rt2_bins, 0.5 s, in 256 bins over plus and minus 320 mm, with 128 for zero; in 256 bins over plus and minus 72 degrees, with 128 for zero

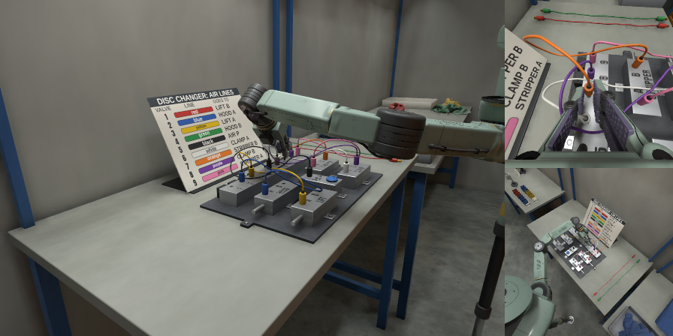R 796 -116 95, -23 -67 -70, -95 31 0, 15. Base. Camera 675 902 362, 20 -93 -31, -98 -21 -2

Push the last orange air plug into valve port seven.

0 128 128 120 128 128 128 255 128 128 128
